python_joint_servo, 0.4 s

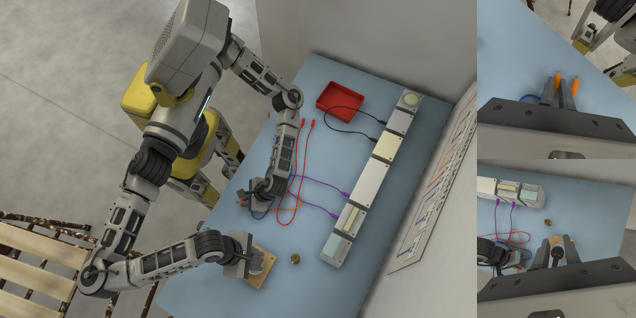R joints 123 91 -112 129 -94 74 24, 391 -333 268, 44 12 -89, 26 -97 0, 27. L joints 56 -3 -92 76 -88 77 -84, 238 -134 23, -54 -20 -82, -34 94 0, 11. Torso joints 472. Base. Camera 525 -426 1274, -27 32 -91, 92 37 -14
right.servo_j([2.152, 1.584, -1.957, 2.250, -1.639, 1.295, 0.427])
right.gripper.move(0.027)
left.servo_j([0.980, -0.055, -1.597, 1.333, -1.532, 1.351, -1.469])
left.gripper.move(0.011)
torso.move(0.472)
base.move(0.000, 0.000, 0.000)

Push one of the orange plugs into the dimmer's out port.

left.servo_j([1.071, 0.060, -1.495, 1.503, -1.500, 1.338, -1.216])
left.gripper.move(0.000)
